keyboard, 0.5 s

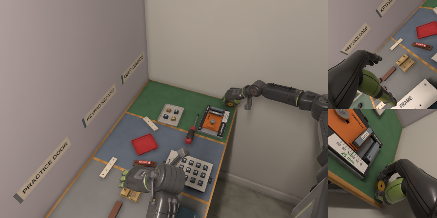R 379 923 941, 13 95 28, -92 1 40, 23, tips 15 27 124, 24 65 125, 7 67 126, -10 40 63, -21 39 56. L -64 703 337, 0 100 0, 81 0 -58, 96, tips 15 12 123, 21 -106 124, 4 -106 125, -13 -107 122, -28 -104 102. Base. Camera 1803, 0 71 70, 100 0 0

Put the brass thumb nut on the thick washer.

R> a26 r62 s29 q6 x15 thumb 0 3 -1 index 0 -2 0 middle 0 -1 0 ring 0 0 -3 little -1 1 -4
